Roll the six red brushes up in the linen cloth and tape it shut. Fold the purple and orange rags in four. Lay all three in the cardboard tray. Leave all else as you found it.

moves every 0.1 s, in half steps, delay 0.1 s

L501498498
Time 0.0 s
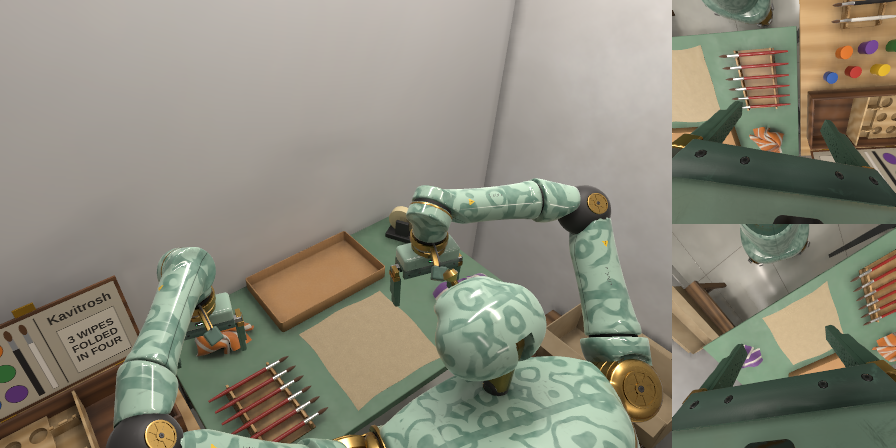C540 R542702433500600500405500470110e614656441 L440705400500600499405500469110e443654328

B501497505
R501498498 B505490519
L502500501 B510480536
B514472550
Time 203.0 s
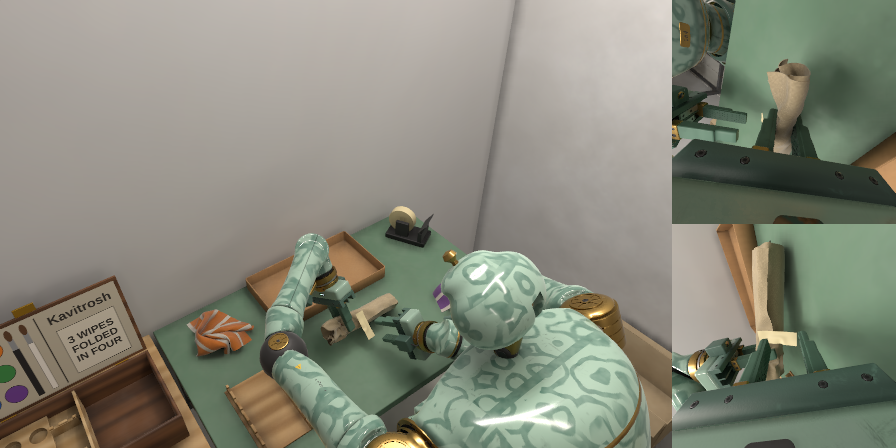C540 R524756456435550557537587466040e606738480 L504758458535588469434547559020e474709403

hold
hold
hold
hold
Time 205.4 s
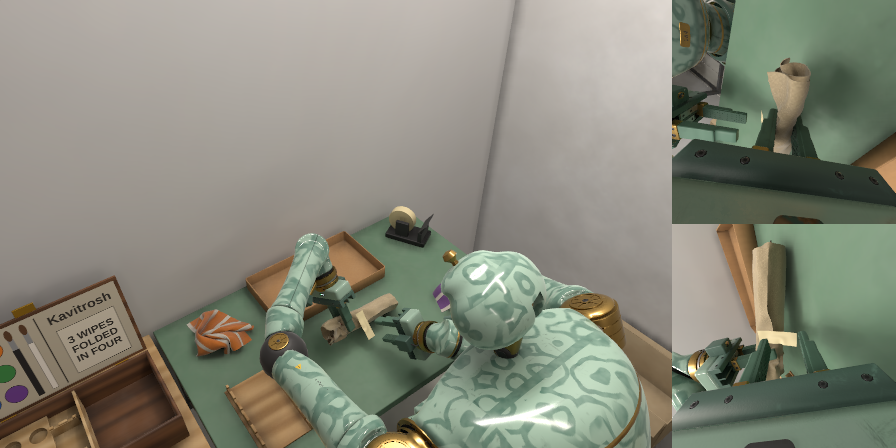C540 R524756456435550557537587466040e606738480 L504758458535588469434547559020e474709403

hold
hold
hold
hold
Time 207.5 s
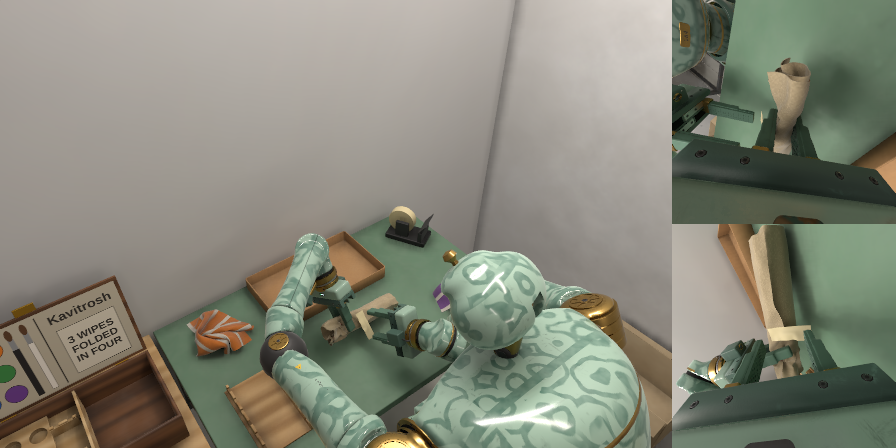C540 R518753459432542560516588456054e604741478 L504758458535588469434547559020e474709403

R486500509
R488504510499500502503
R488506510e498486508
R490508511e496486507
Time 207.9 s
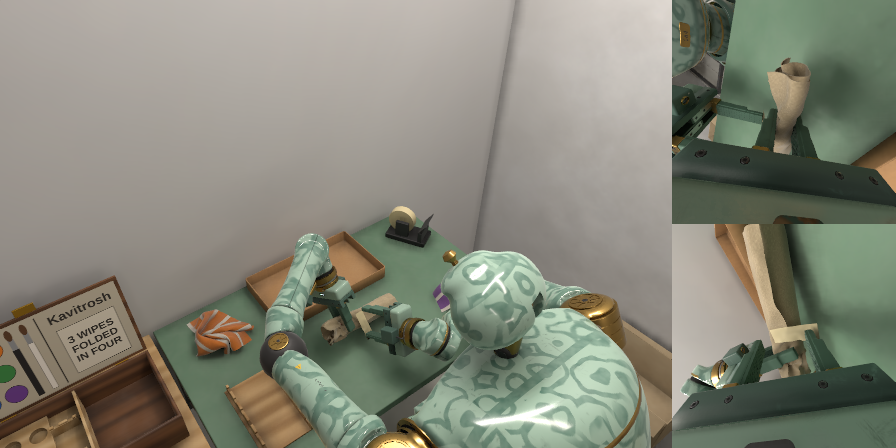C540 R515754461432541560513588455057e603739479 L504758458535588469434547559020e474709403

R489506508
R491506509
R491506509
R491506509
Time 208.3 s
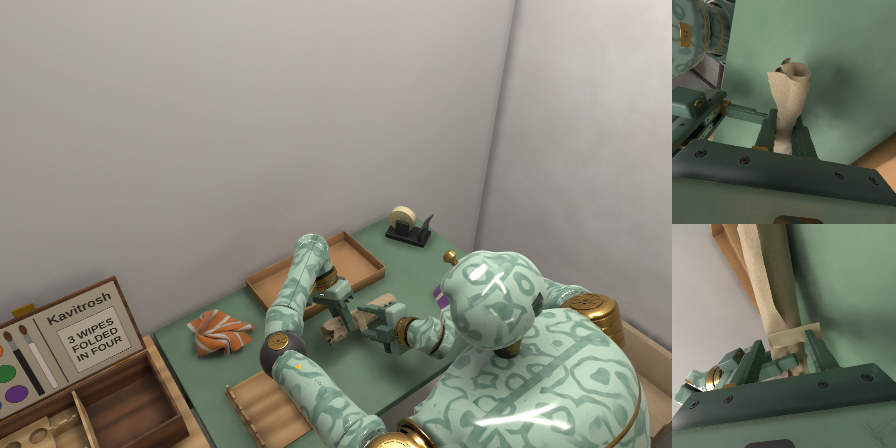C540 R512756463431541560513588455057e603738479 L504758458535588469434547559020e474709403

R489504508
R489504508
R491506509
R492506507
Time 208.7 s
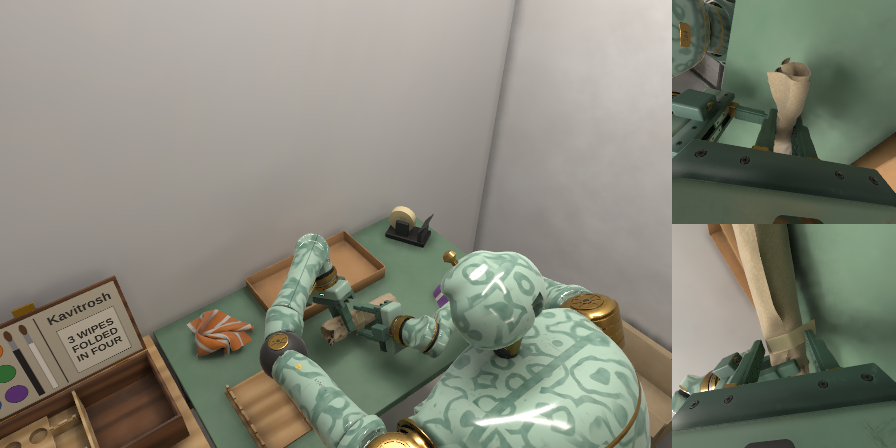C540 R510757465431541560513588455057e602737480 L504758458535588469434547559020e474709403

R495502504
hold
hold
hold
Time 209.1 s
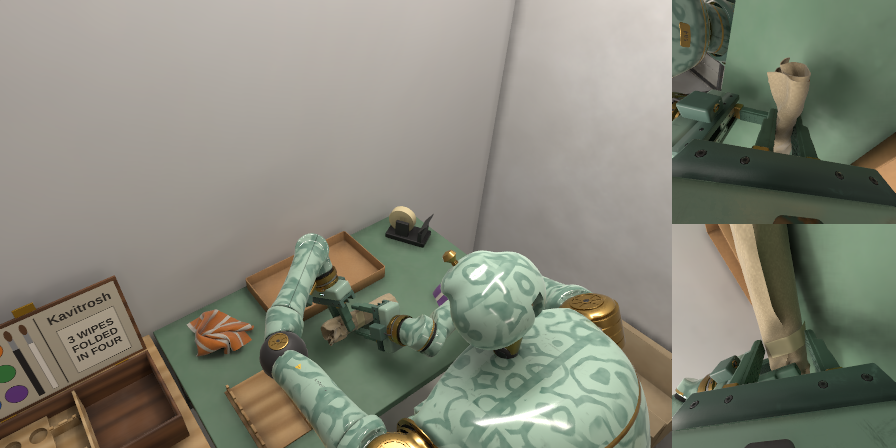C540 R509758466431541560513588455057e602737480 L504758458535588469434547559020e474709403

hold
hold
hold
hold
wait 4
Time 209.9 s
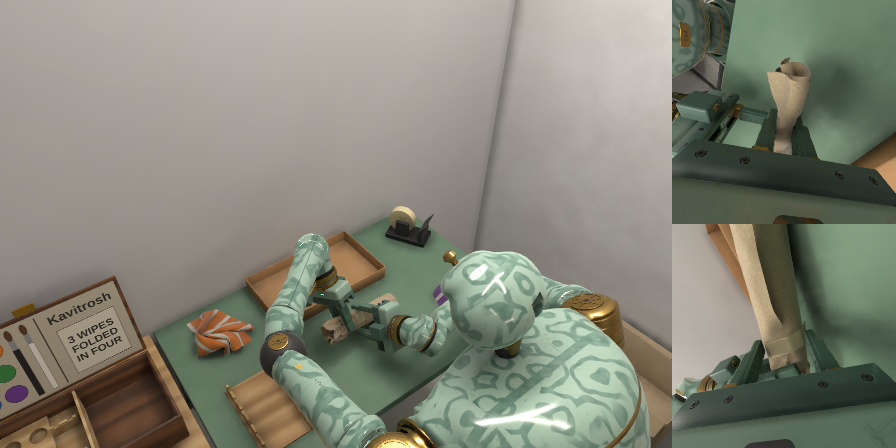C540 R509758466431541560513588455057e602737480 L504758458535588469434547559020e474709403

hold
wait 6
R497502501500500500496
R496504503500500500493
R498504504
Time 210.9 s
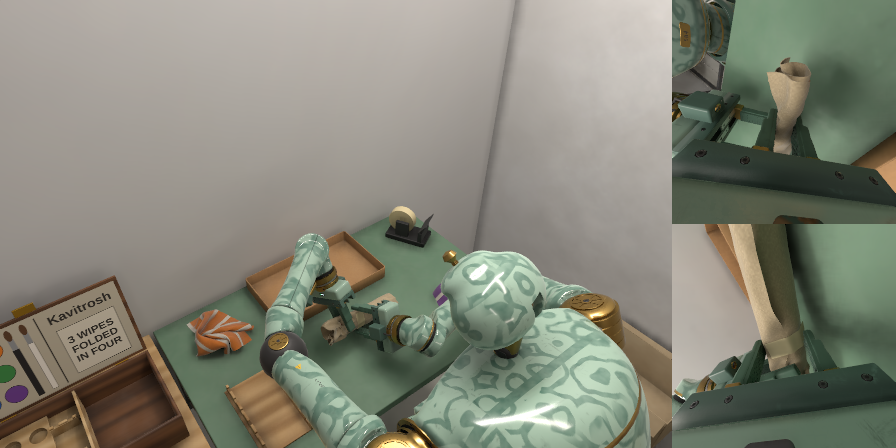C540 R509758467431541560513588455050e602737480 L504758458535588469434547559020e474709403

R498504504500500500495
R499504502
R500502500500500500497
R500502500
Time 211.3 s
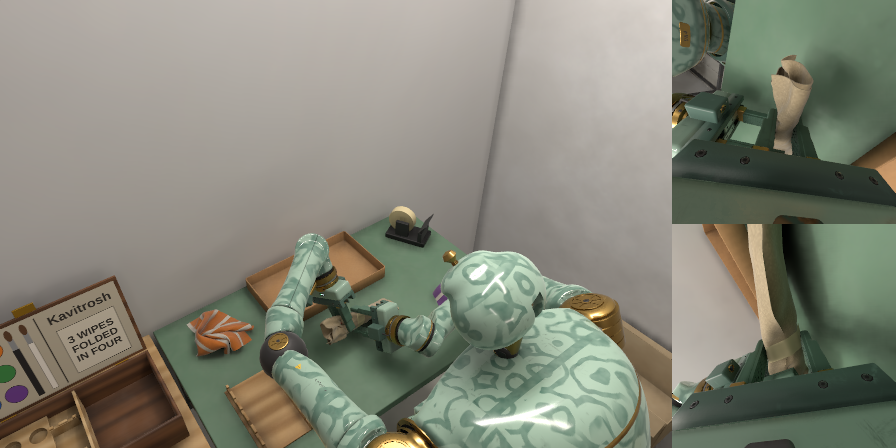C540 R508759467431541560513588455043e602737480 L504758458535588469434547559020e474709403

R500502500502500501496
hold
R501502498500500500496
hold
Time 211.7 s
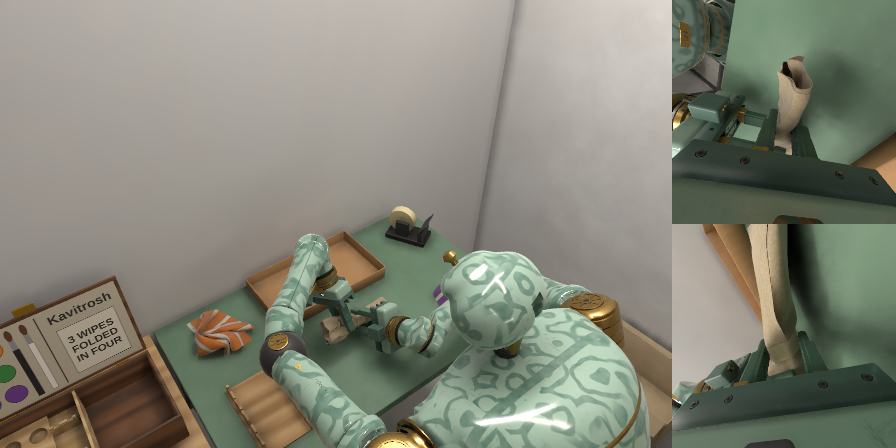C540 R508760467431541560513589455037e602737480 L504758458535588469434547559020e474710403

R501502498
hold
hold
hold
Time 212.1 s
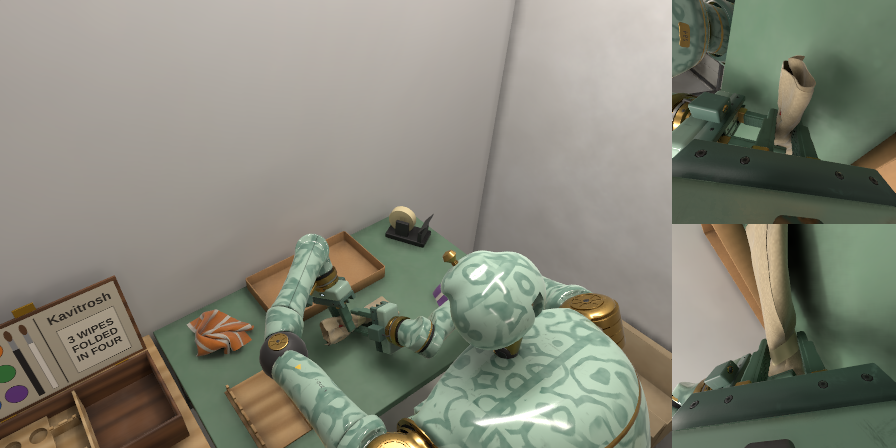C540 R508760467431541560513588455037e602737480 L504758458535588469434547559020e474710403

hold
hold
hold
hold
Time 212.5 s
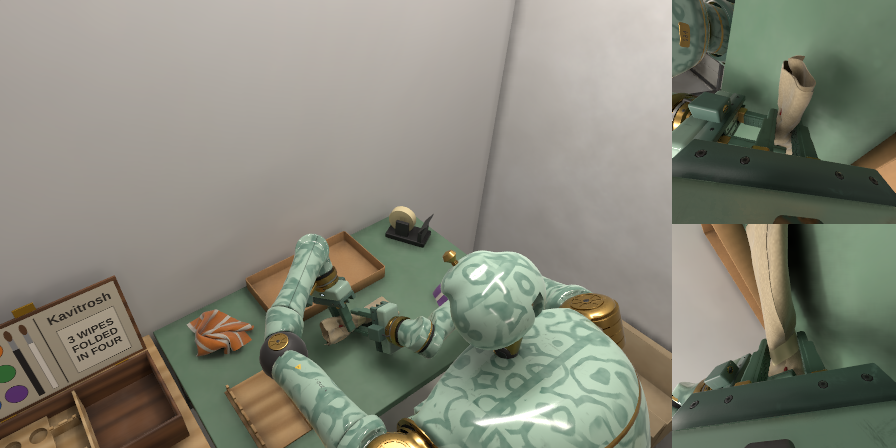C540 R508760467431541560513588455037e602737480 L504758458535588469434547559020e474710403

hold
hold
hold
hold
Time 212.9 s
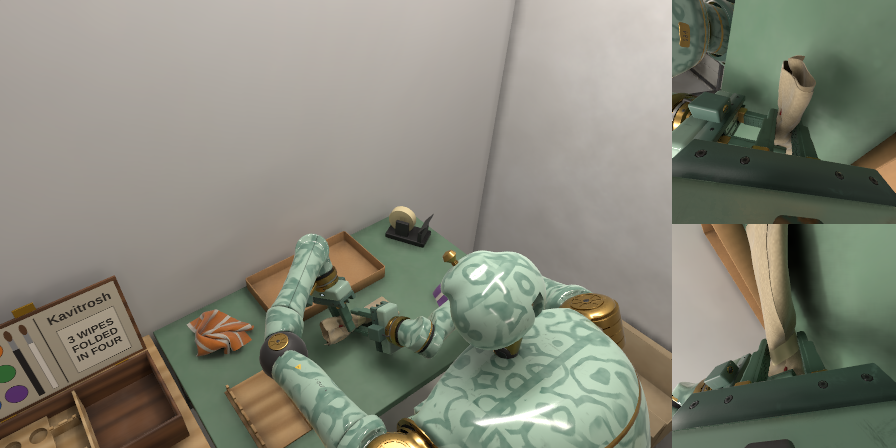C540 R508760467431541560513588455037e602737480 L504758458535588469434547559020e474710403

hold
hold
hold
hold
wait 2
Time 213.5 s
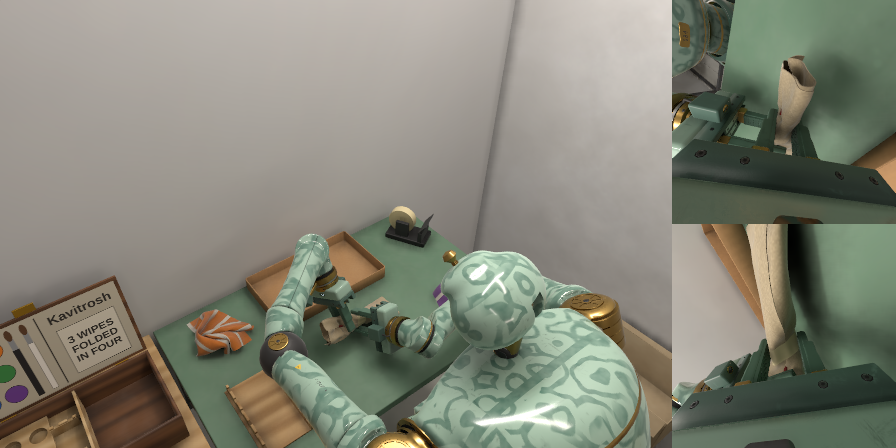C540 R508760467431541560513588455037e602737480 L504758458535588469434547559020e474710403

hold
hold
hold
hold
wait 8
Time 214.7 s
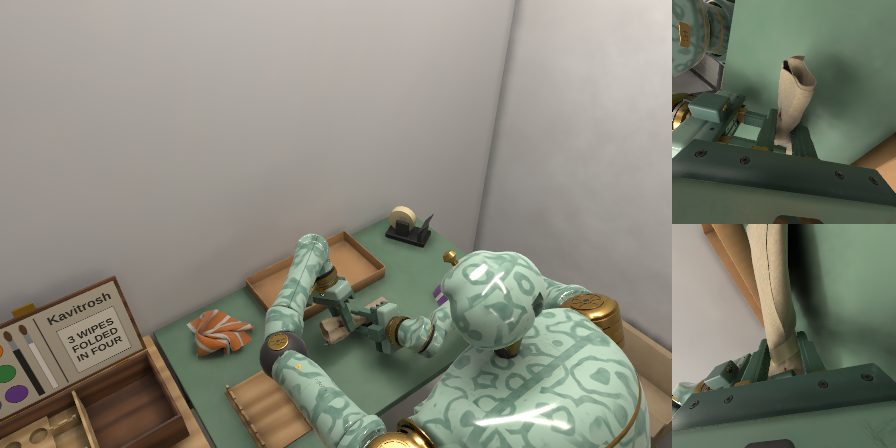C540 R508760467431541560513588455037e602737480 L504758458535588469434547559020e474710403

hold
R500500500500500500511
R500498500500500500523
hold
R501494498
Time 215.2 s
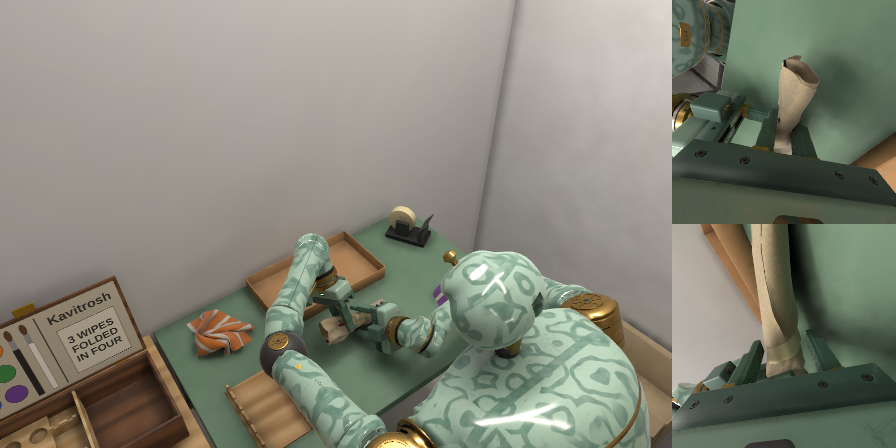C540 R508760467431541560513588455060e602737480 L504758458535588469434547559019e474709403

R508490493e499496502
R515486488e502498501
R519486485e504502497
R518486482
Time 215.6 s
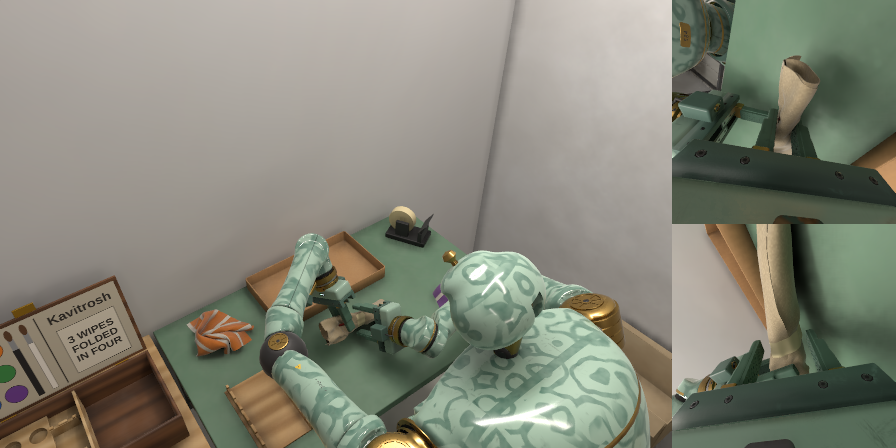C540 R511758465431541560513588455060e603737480 L504758458535588469434547559019e474709403

R518486482
R517486484
R517486484
R519486485
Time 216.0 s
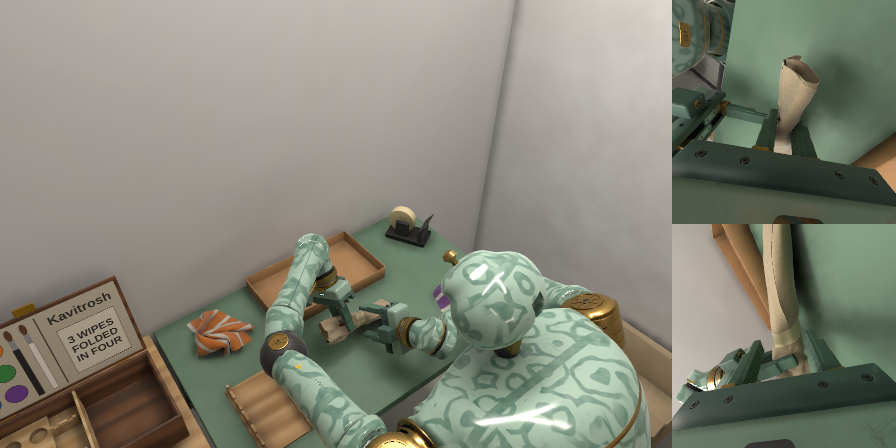C540 R515755462431541560513588455060e604739479 L504758458535588469434547559019e474709403

R519484485
R516486486
R510492489
hold
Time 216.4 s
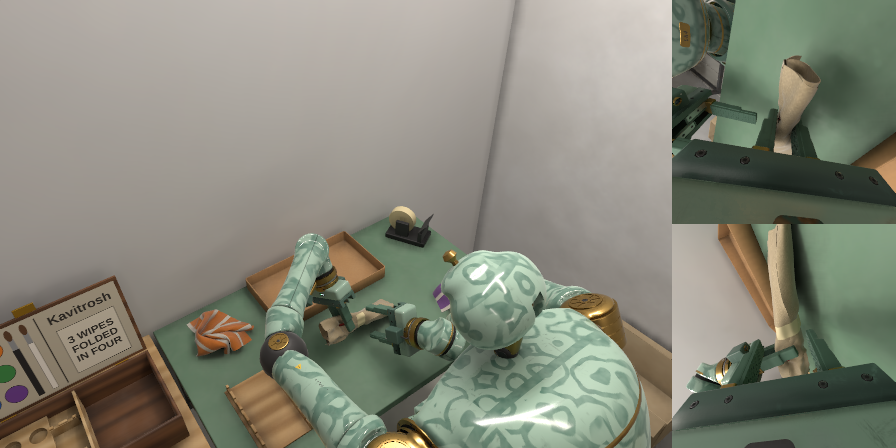C540 R518752459431541560513588455060e605741478 L504758458535588469434547559019e474709403

hold
hold
hold
hold
L495502506504502505500
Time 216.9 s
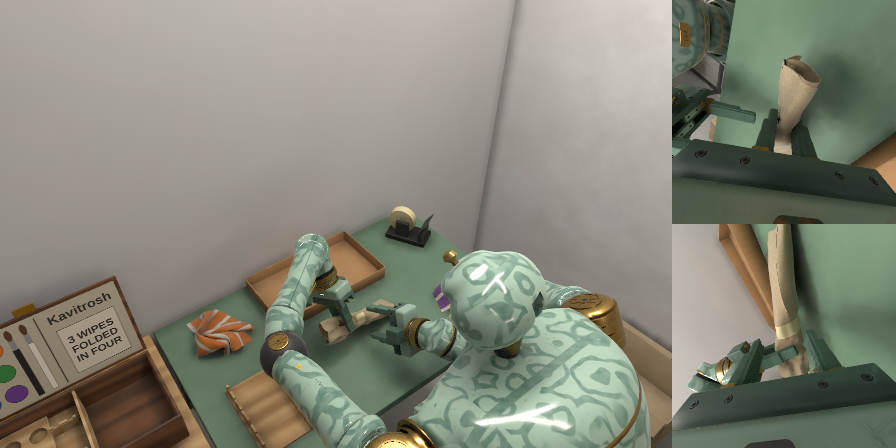C540 R518752459431541560513588455060e605741478 L504758458535588469434547559019e474709403

L489504512511504510500
L486504513512504511500
L485504512511504513500
L485506515511504513500
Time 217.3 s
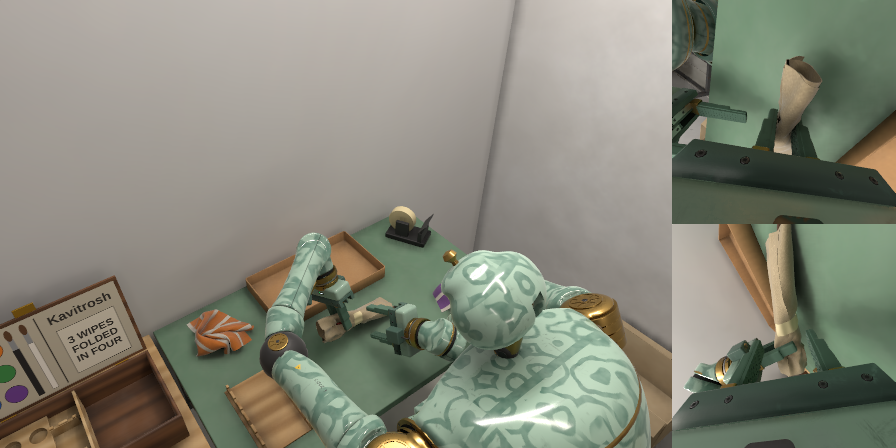C540 R518752459431541560513588455060e605741478 L501759461527593475432537564019e474710403

L487506516512506511500
L486506513512506511500
L485506512511504513500
L486506513511504513500
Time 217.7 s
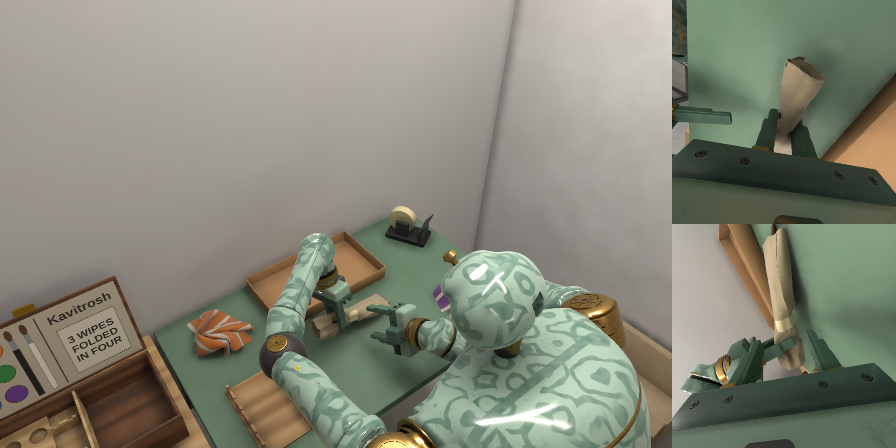C540 R518752459431541560513588455060e605741478 L498761464518597482432525569019e473710403

L486506513514506512500
L486506513514506512500
L485506515512504511500
L485506515512506511500
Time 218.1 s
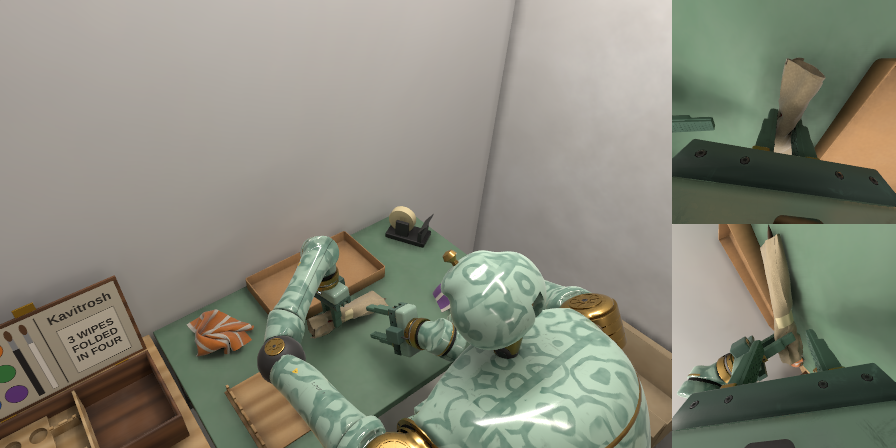C540 R518752459431541560513588455060e605741478 L495763467509599491434512574019e473712402

L486506513514506512500
L488506510512504511500
L492508507509504509500
L496510503
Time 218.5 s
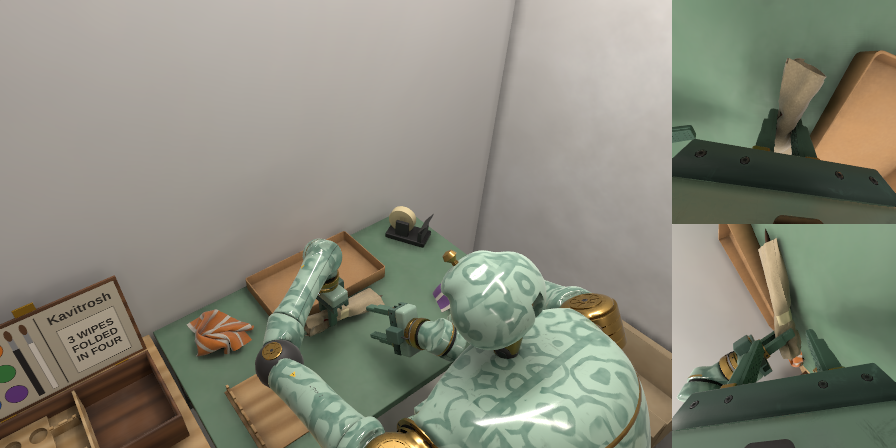C540 R518752459431541560513588455060e605741478 L492764470501600499436501577019e471713400

L500512500
L502514496502500501500
L503514495
L503512495
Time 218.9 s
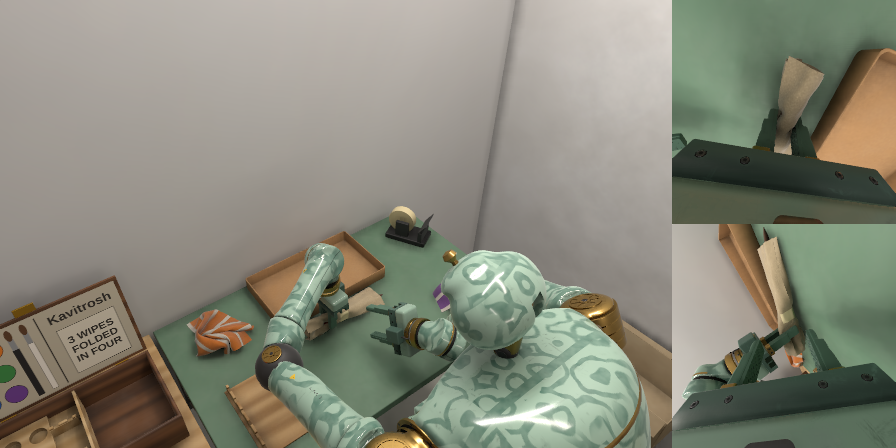C540 R518752459431541560513588455060e605741478 L493768469500600501437499577019e471715400

L505512496
hold
L501502498
hold
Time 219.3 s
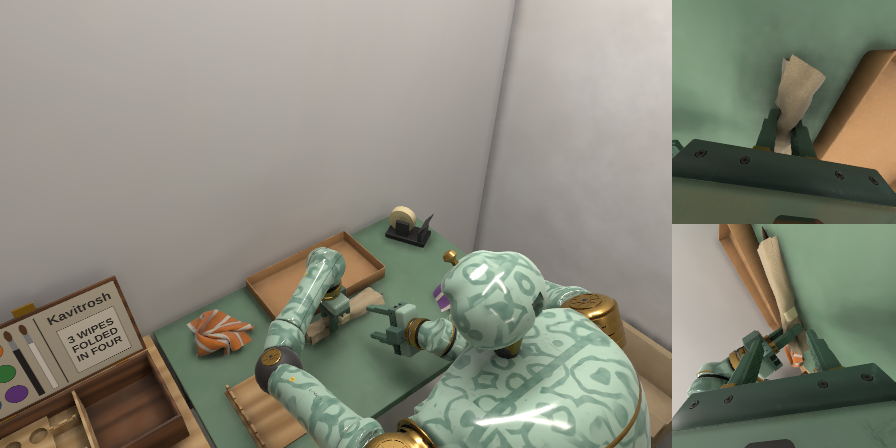C540 R518752459431541560513588455060e605741478 L493769469500600501437499577018e471716399

hold
hold
L501500498500500500511
hold
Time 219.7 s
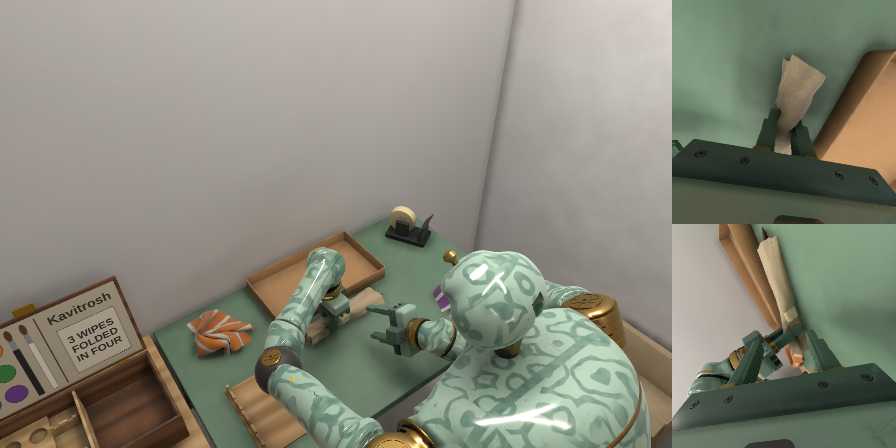C540 R518752459431541560513588455060e605741478 L493769469500600501437499577021e471716399

hold
hold
L500498500500500500512
hold
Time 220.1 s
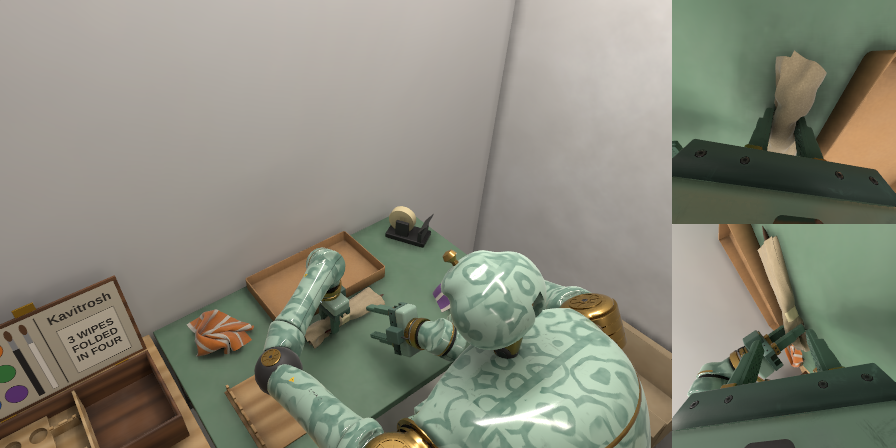C540 R518752459431541560513588455060e605741478 L493769469500600500436500577041e471716399

L500498500500500500512
hold
L501500498500500500513
hold
